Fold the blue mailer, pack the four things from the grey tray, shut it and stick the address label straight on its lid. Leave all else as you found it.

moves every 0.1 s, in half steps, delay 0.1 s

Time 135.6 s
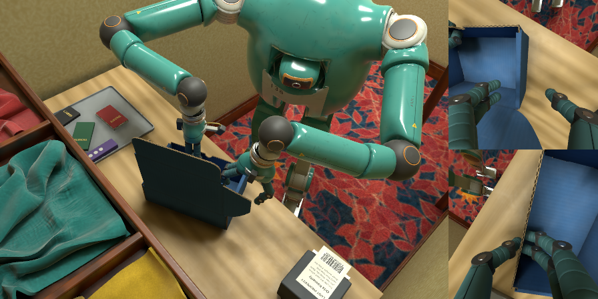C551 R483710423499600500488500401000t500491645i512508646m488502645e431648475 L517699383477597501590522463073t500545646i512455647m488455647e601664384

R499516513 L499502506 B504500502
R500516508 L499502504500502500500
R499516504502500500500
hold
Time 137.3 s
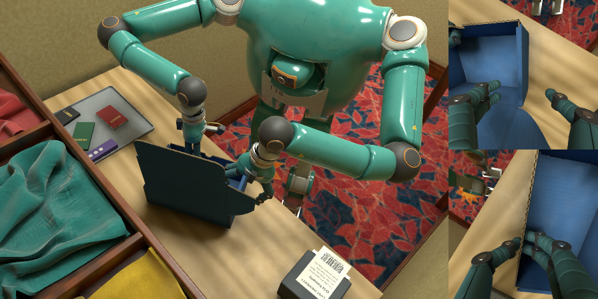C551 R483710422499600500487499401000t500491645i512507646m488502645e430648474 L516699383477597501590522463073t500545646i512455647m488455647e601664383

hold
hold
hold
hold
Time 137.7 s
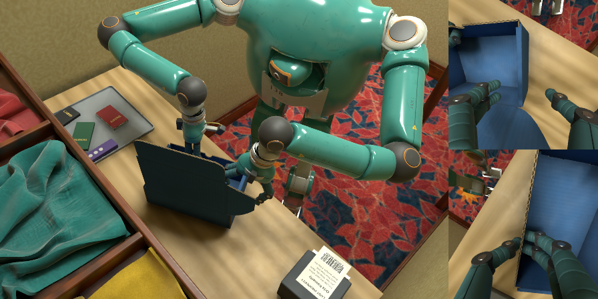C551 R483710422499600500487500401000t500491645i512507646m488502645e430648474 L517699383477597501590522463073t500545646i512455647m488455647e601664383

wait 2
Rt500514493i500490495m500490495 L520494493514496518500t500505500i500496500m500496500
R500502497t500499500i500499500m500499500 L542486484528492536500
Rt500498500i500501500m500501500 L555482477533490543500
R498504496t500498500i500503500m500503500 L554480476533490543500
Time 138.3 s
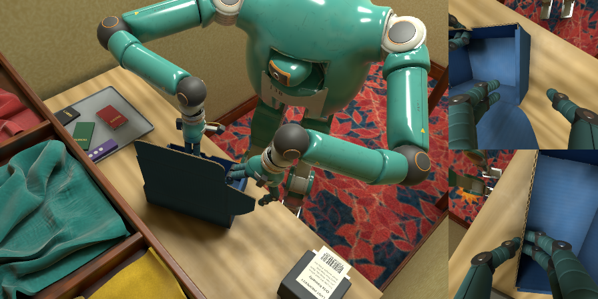C551 R483710422499600500487500401000t500489645i512508646m488503645e430648474 L520697382464593510588537469078t500548646i512453647m488453647e611669383

R498504496t500498499i500504500m500504500 L551478473533492543500
Rt500493499i500509500m500513500 L552474469533490543500
Rt500483500i500516501m500520501 L546472463533490543500
Rt500485500i500515500m500519501 L541472456533490543500
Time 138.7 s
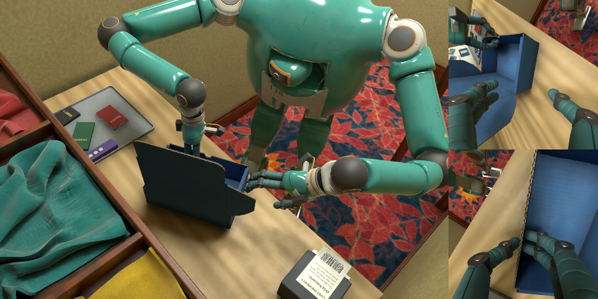C551 R483710422500600500487500401007t500485645i512512646m488507646e430648473 L531692376436572527572568487081t500550646i512452647m488451647e632679389

Rt500492500 L523472450530492540500
R501500498 L503476444528492539500
R516508489500506500500 L476480439530490540500
R532516482503512500500 L457484437531490542500
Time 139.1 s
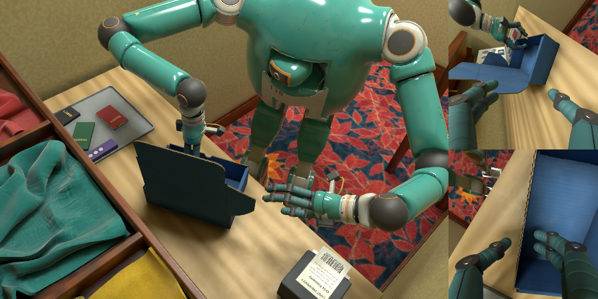C551 R483710422499600500487500401037t500472645i512526646m488525647e430648473 L536685366416542535547588509081t500550646i512452647m488451647e635686395

R540518478503514500500 L443488443531490542500
R541518479502514501500 L438492453528490539500
R540518480502514501500 L458496473517494523500
R541518479500514500500 L485498491507498508500
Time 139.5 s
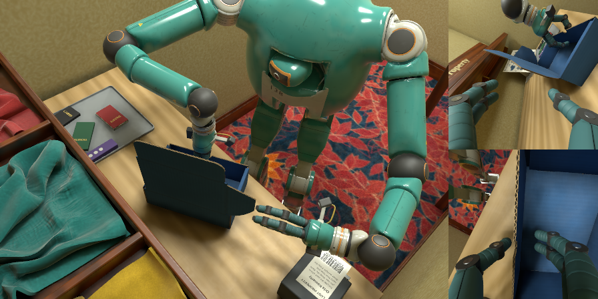C551 R491714417499600501478501402037t500472645i512527646m488526647e435654464 L525681353406505534517593533081t500550646i512452647m488451647e619691396

R541516479500512500500
R539518479501512498500
R523524487
R507530498500502500500
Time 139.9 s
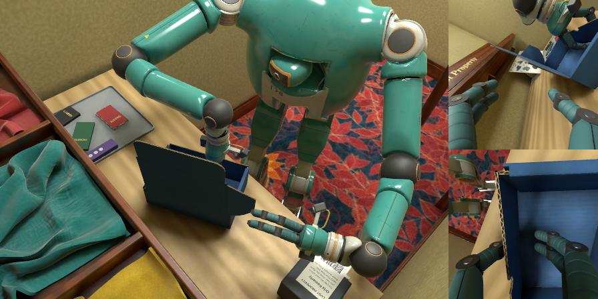C551 R500718412500600502468502405037t500472645i512527646m488526647e441659456 L523680352406501534513592536081t500550646i512452647m488451647e616691396

R500532500
R500530500
R500524503i500501501
Ri500503502m500503502
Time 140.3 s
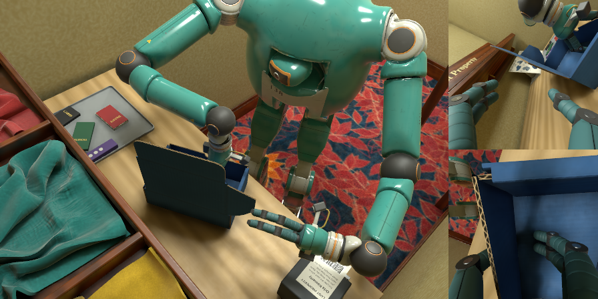C551 R500723411499600501467501406035t500472645i512524645m488524645e442661456 L523680352406501534514593535081t500550646i512452647m488451647e616691396

Rm500504503
Ri500505503m500505503
Rm500506503
Ri500506504m500507504
Ri500506504m500507504 L500498497
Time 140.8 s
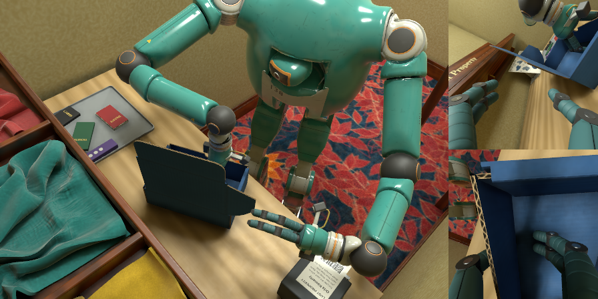C551 R500723411499600500467499406034t500472645i512524645m488523645e442662456 L523681353406501534514592536081t500550646i512452647m488451647e616691396

Ri500507504m500508504 L500496497
Rm500509503
Ri500508503m500509503
Ri500508503m500510503
Ri500509503
Rm500511503 L490498507499498502500
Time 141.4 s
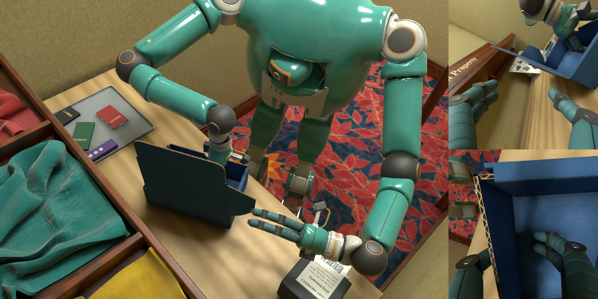C551 R500722412499600499467499406035t500472645i512524646m488524646e442662456 L523680353406501534514592536081t500550646i512452647m488451647e617691396

Ri500510503 L470496522493498502500
Rm500512503 L470496535493498502500
L492496534
Ri500510503 L510500530499500502500
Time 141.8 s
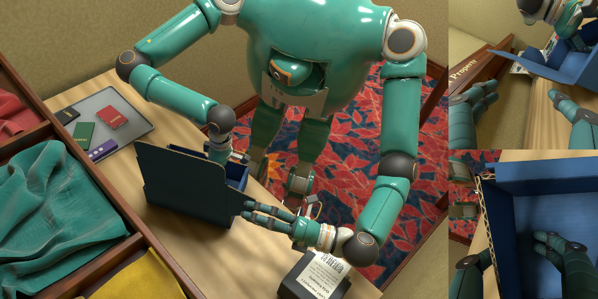C551 R501722412499600499467499406036t500472645i512525646m488525646e442662456 L519679357405501532512594532081t500550646i512452647m488451647e616693398

Ri500510504m500512504 L512500530496500502500
Ri500511504m500513504 L510502530
L510502530503500500500
Rm500513503 L507508530516500495500
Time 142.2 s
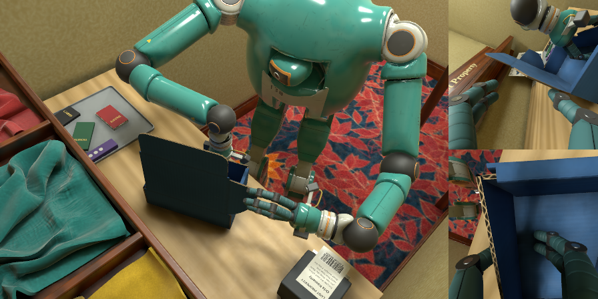C551 R501722412499600500467499406036t500472645i512525646m488525646e442661457 L521679364405501532511595530081t500550646i512452647m488451647e621698403

Ri500511503m500513503 L500514530533498487500e526510515
Rm500514503 L492518530542498484500e524506511
Ri500512503 L488516526546498483500e514506508
L477514523543498483500t500502500e506504505
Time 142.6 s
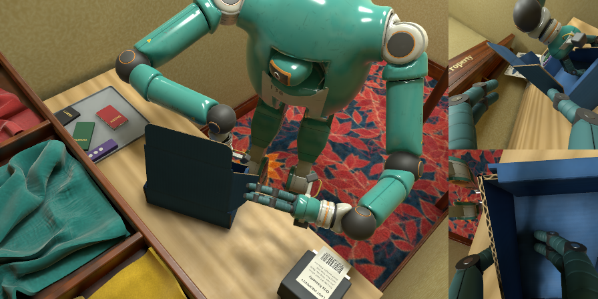C551 R501722412499600500467499406036t500472645i512526647m488525647e442661457 L521681371405502530517586548080t500549646i512452647m488451647e626700406

L467506523538496484500
Rm500514503 L463498519528496486500
Ri500512503m500515503 L460488512515496491500t500503500
L459480504499494494500
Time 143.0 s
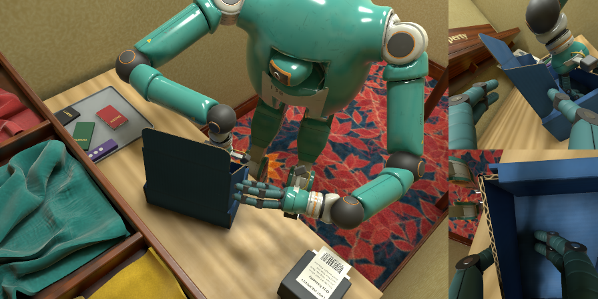C551 R501722412499600500467499406037t500472645i512526647m488526647e442661457 L516683376404505528525567570081t500550646i512452647m488451647e626700406

L461472495487492497500
Rm500515502 L463468489474492501500
Ri500512502 L467466484468490503500t500498500
Rm500515502 L472464481466486504500
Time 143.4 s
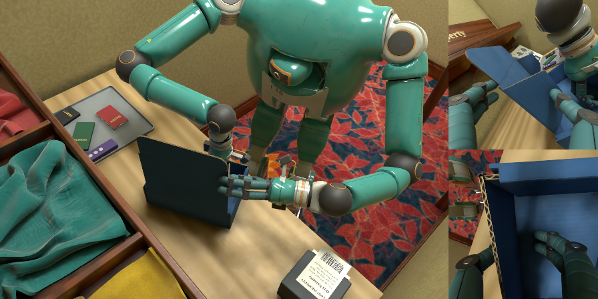C551 R501722412499600500467499406037t500472645i512526647m488526647e442661457 L507677376403510523523572565085t500553645i512451647m488451647e622697402

Ri500512503 L477462477468482508500t500496500
Ri500512503 L482464481466482512500t500496500
L488474493460484512500t500495500i500499500
L494486505456486512500t500495500
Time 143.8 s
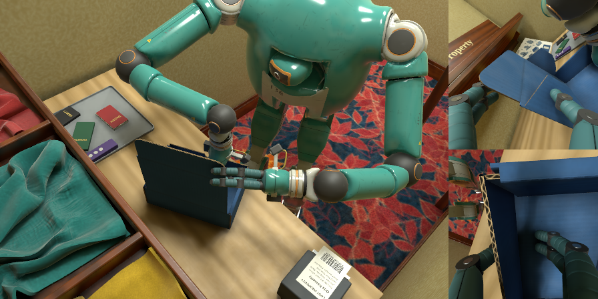C551 R501722412499600500467499406038t500472645i512527646m488527646e442662457 L503669372401509510512587547084t500553645i512451647m488451647e620695400

L501498516453488512500t500495500
Rm500514503 L502500514461492511500t500495500
L501502506481496505500t500495500
Lt500495500
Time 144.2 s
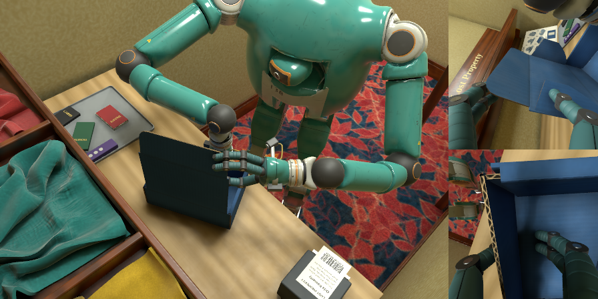C551 R501722412499600500467499406038t500472645i512527646m488527646e442662457 L502667375400502500502598518083t500551645i512450646m488451647e622698403

Lt500494500i500501500
hold
Ri500510503 L497504498486496502500t500489500i500509500m500508499
L497510508471492505500t500487500i500512500m500511499
Rm500512503 L497516513457490510500i500500501m500512500
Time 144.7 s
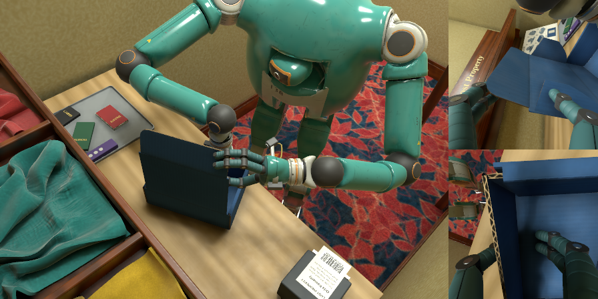C551 R501722412499600499467499406039t500472645i512528646m488528646e442662457 L502667376400501498501599513082t500551645i512451646m488453647e622699404

Ri500508503 L498520516449490511500t500489500i500499500m500512500
Rm500511503 L496524515447492513500t500491500m500505500
Ri500507503m500510503 L497528513449498511500t500489500i500500499m500505500
Ri500506503 L497534508454502507500t500493499i500508500m500505499
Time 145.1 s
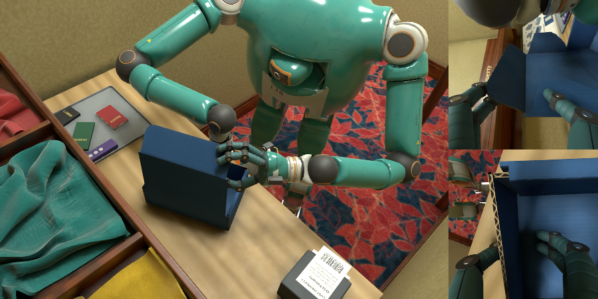C551 R501722412499600499467499406040t500472645i512529647m488529647e442661457 L503670380401491493493598480065t500541645i512450646m488466646e626702408

Rm500509503 L496540502462502506500t500485497i500517500m500513497
Ri500505503m500508503 L495544496478502503500t500478494i500526499m500519495
Ri500505502 L495548491498500499500t500482495
Ri500504502m500508502 L494542485511498496500t500483495i500523496m500525494
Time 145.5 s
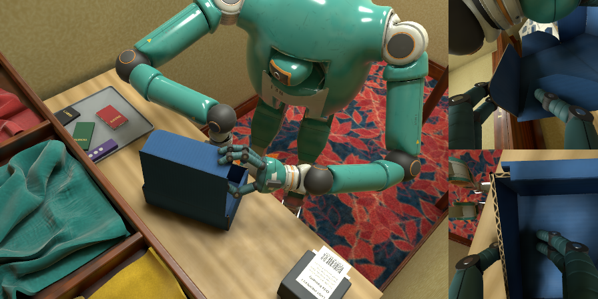C551 R501722412499600499467498406040t500472645i512529648m488529647e442661457 L503676382401485498487589456041t500523642i512459646m488471645e627705412

Rm500507502 L496530489t500493499i500514497m500522495
Ri500503502 L498518493t500502503i500505499m500518497
Rm500507502 Lt500519508i500495503m500496502
Ri500502501m500506501 Lt500524507i500489504m500489502
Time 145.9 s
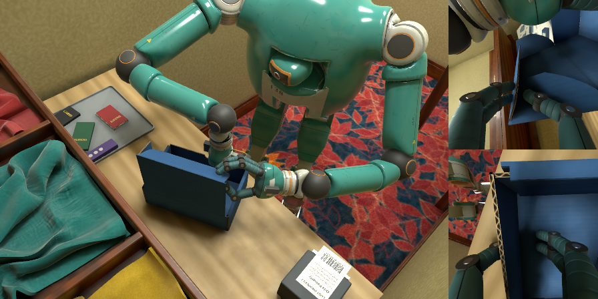C551 R501722412499600499467498406039t500472645i512529648m488528648e442661457 L502680380401486496489590459013t500509639i512480643m488478645e626706413

Lt500525505i500491503m500487501
Ri500502501 Lt500519502i500494501m500491500
Rm500506502 Lt500514501m500497500
R498502499500500500500m500506502 L500502497500500500500i500501499m500502499
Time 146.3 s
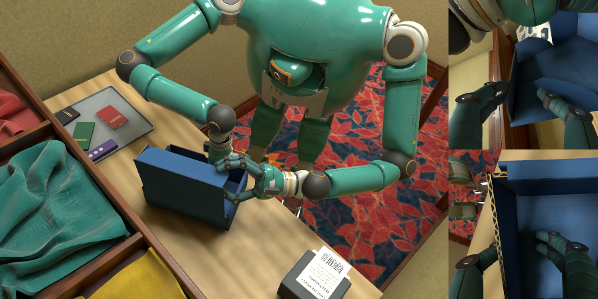C551 R501722411499600499467498406039t500472645i512528647m488528647e442661456 L502681380401486496489591459049t500533646i512467647m488466647e626706413

Ri500501502 Lt500505500
Ri500500501m500504501 Lt500502500i500504499
Ri500498499m500501500 Lt500499500m500502500
R500504500i500497498m500499499 L498504499t500498500i500505499
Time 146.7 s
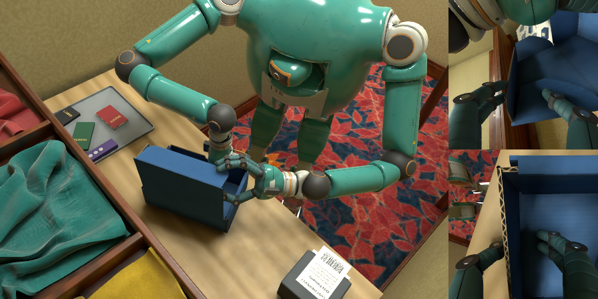C551 R500722411498600498467497406041t500472645i512529648m488531648e442661457 L502681380401486496489590459056t500540646i512466647m488467646e626706413

R500506500m500498499 L498506499t500496500m500502500
R502516504507498498500m500497499 L498510499501500498500t500495500i500506499
R502524507511498496500m500497500 L496512499504500498500t500495500m500502500
R503524510m500496500 Lt500496500i500506499m500503500
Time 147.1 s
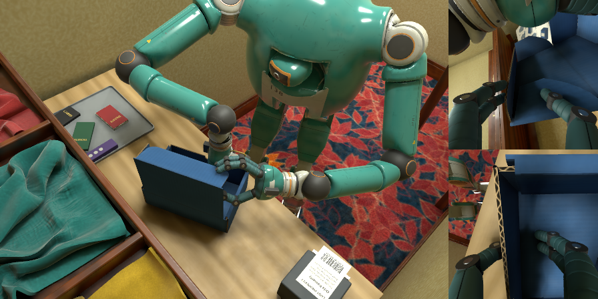C551 R500722411498600499467498406039t500472645i512526646m488531647e442661456 L502681380401487496489591459052t500536646i512467647m488468647e626706413

R503524510i500500501m500495501 Lt500497500
Rm500494501
Rm500494501 L498504499
Rm500493501 Li500504500m500503500
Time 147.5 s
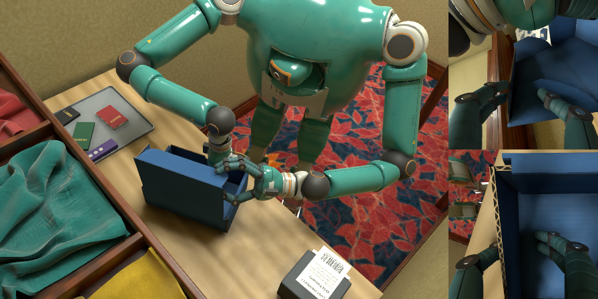C551 R500722411499600499467499406039t500472645i512526646m488530646e442662456 L502682380401487496490591461046t500532646i512469646m488468647e626706414

Rm500492502
Ri500501502
Rm500491502 Lt500500499
Rm500491501 Lm500503499
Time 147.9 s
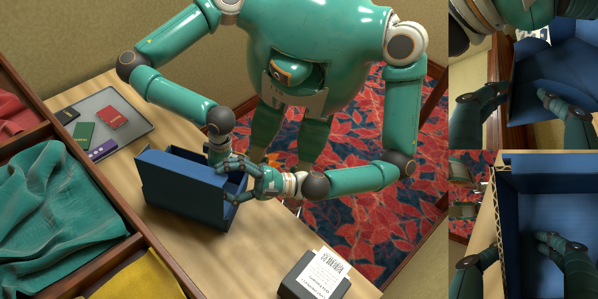C551 R500722411499600499467499406039t500472645i512526646m488530646e442662456 L502682380401487496490591461045t500531646i512470647m488469647e626706414

Ri500502501m500490500
Rm500490500 Lt500501500
Rt500503500i500499500m500491500 Lt500506501i500497500m500498500
Ri500497499m500495499 Lt500517501i500487500m500488500
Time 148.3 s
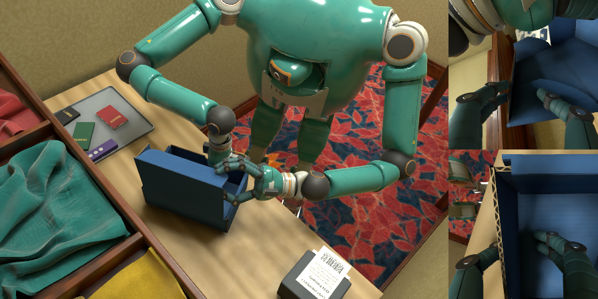C551 R500722410498600499467498406038t500472645i512525647m488529647e442661456 L502682380401487496490591461044t500531645i512470647m488469647e626706414

Rt500510497i500491498m500490498 Lt500523500i500480500m500481500
Rt500517494i500485496m500484496 Lt500523499i500481499m500481499
Rt500517494i500484496m500482496 Lt500517498
Rt500510497i500489498m500486498 Li500498499m500494498
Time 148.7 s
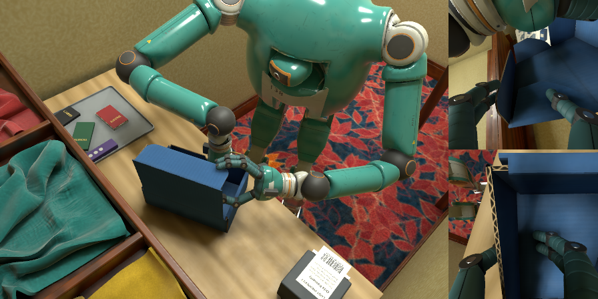C551 R500723410499600499467499406026t500481643i512521645m488528645e442662456 L502682380401487496490591461080t500549645i512453647m488451647e626706414

Rt500504500i500498501m500492501 L498496499497500500500t500499500i500502500m500499500
Rt500499502i500502503m500499503 L500480503494502501500t500487501i500508501m500508501
Rt500498502i500503503m500501503 L502464504t500478501i500512501m500515502
Rt500498501i500504503m500502503 L503458502510500500500t500474499i500516500m500520501
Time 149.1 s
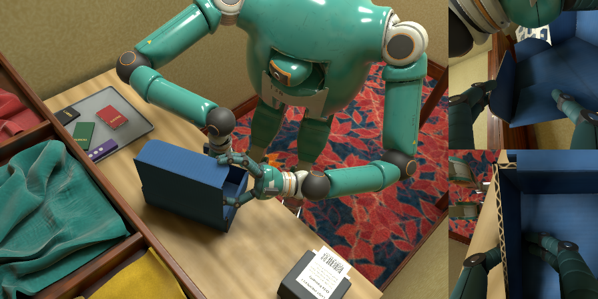C551 R501723411500600501467501405010t500485643i512510642m488515642e443662456 L502681380401487497490591459087t500553645i512451646m488446646e626706413

Rt500498501i500505503m500504503 L507464500522498497500i500513499m500516500e521468466
Rt500498501i500506503 L520478507517498498500t500491498i500507499m500509499e524492495
R501516506t500494502i500513504m500507504 L537494514t500491498i500511498m500512498e534508518
R501506506t500493501i500514504m500509504 L563502510t500495500i500508500m500509499e559502522
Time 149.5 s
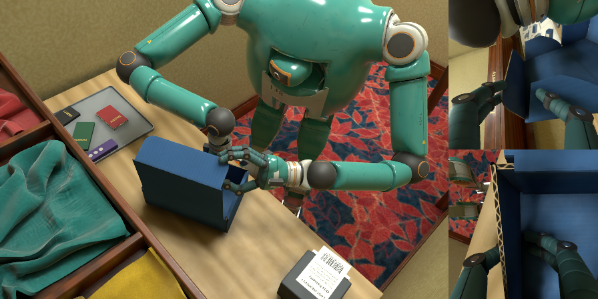C551 R501723411500600501467501405012t500483644i512509643m488515643e443662456 L505673381401489495491594468046t500528644i512466646m488464647e630701407

R499494504t500491502i500518505m500511505 L582500502t500498501i500505500m500506500
R498490499503498500500t500495501i500517504m500511505 L575498494t500513502i500492501m500495501
Rt500498500i500514502m500509503 L536500495t500521502i500483501m500484501
R498498499i500504500m500501500 Lt500522501i500481501m500482500
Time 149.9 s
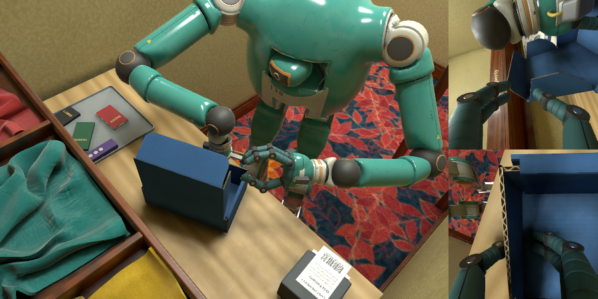C551 R501722412500600503468503405033t500475646i512525647m488524647e442661456 L520673382401489494491595469038t500527644i512472646m488471646e645700412

Ri500497499m500498498
R500500500i500494499m500497498 L500500500m500493500
Rm500498499
L503500500
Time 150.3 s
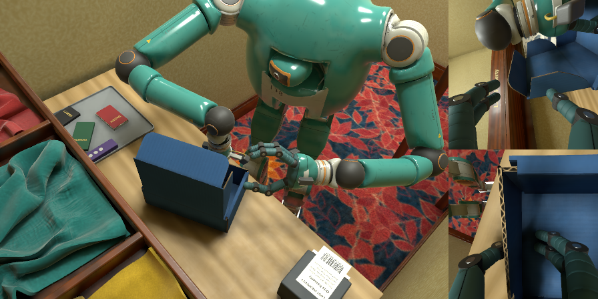C551 R500721412500600503468503405034t500475645i512527647m488525647e442661456 L521673382401489495491594468077t500548645i512454647m488454646e645701413

R500492500 L524500495
R498482499497500500500i500499500 L550498491
R500472503 L545500494
R503466512499500502500 L520500497
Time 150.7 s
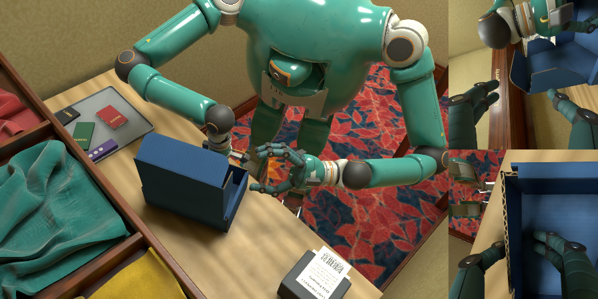C551 R500719411500600502468502405032t500475645i512524647m488524646e442660456 L526672381401489494491595469078t500548645i512453647m488452647e649701416

R503464515499500502500
R505466514
R505476509
R502490504500500500500
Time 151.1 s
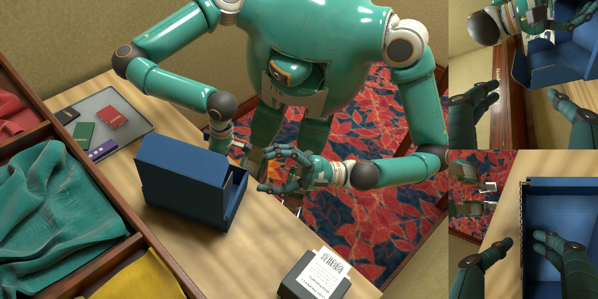C551 R501711414499600501468500405032t500475645i512524647m488524646e441656456 L529672380401489495491594469078t500548645i512453647m488452647e650701417

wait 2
R500502500
hold
L499502502
R500504500 L500504503
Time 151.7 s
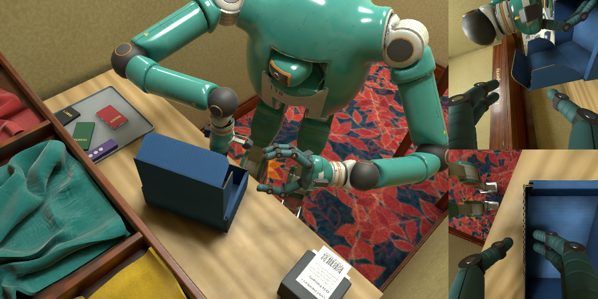C551 R501710414499600501468500405032t500475645i512524647m488524646e441656456 L529672380401489495491594469078t500548645i512453647m488452647e650701417

hold
hold
hold
R500464500t500493500i500507500m500507500
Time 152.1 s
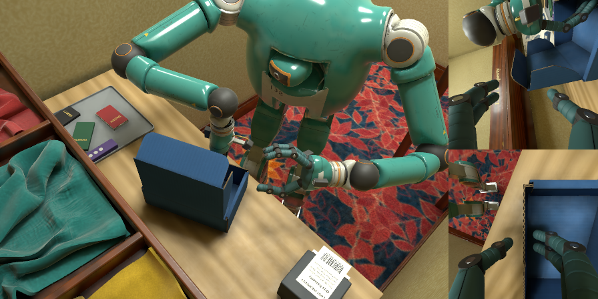C551 R501711414499600501468500405032t500475645i512524647m488524646e441656456 L529673381401489495491594469078t500548645i512453647m488452647e650701417

R495430504t500485500i500515500m500516500
R468440518500502500500t500477500i500523500m500523500
R438470538500504500500t500480500i500521500m500521500
R418488551500506500500
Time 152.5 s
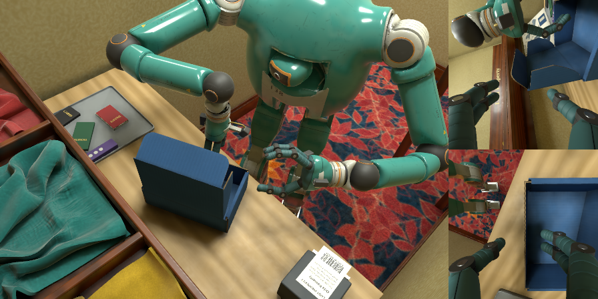C551 R497700417499600500467500406066t500458646i512540647m488541647e438650458 L529673381401489495491594469078t500548645i512453647m488452647e650701417

R410494555502508501500m500506500
R409498556500510503500
R409500556500512503500e466448613
R409502556502512501500e478440611
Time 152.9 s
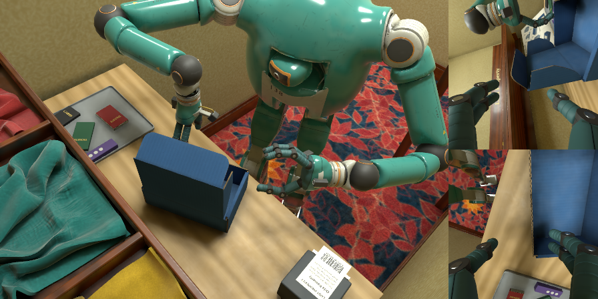C551 R477698429498600500461499408084t500449646i512550647m488550647e428643479 L529673381401489495491594469078t500548645i512453647m488452647e650701417

R406504557503514502500
R406508557502516504500
R407508555500516503500
R407512555500516503500
